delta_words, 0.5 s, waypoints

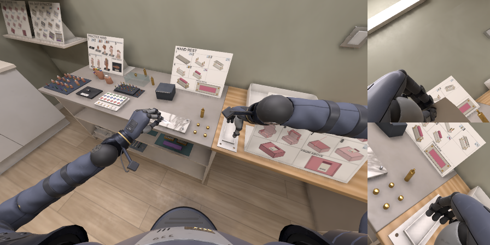R 204 400 325, 0 100 0, -1 0 100, 62, tips 15 8 124, 21 86 125, 4 85 126, -13 86 121, -27 87 110. L -98 367 341, 52 53 67, -33 85 -41, 0, tips 14 -42 123, 19 -52 125, 4 -53 125, -12 -46 120, -28 -50 109. Base. Head 0 49. Camera 1373, 0 75 66, 100 0 0

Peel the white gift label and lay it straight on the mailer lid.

R right 1 down 1 tipaway 0 open 1t500501500i500500500m500500500r500500500l500503499 L down 1 away 1 tipaway 0t504486494i500513494m501505497r499501500l500499500 B500500403
